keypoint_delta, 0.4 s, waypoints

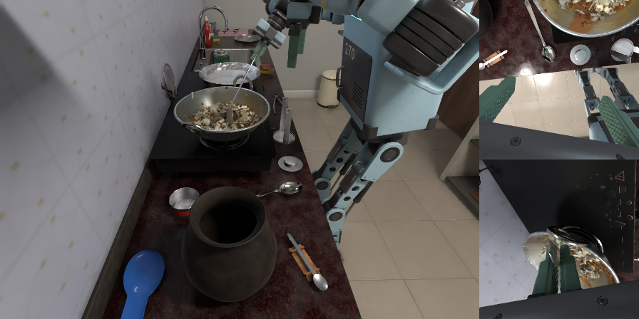R 53 315 1002, -55 79 -27, 84 54 -12, 5. L 143 211 692, 0 100 -1, 33 1 94, 108. Base. Camera 1453, -1 62 78, 100 1 0

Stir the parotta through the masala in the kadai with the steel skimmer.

R460470511506506505498500507 L499501500501499501502500501 B500500500
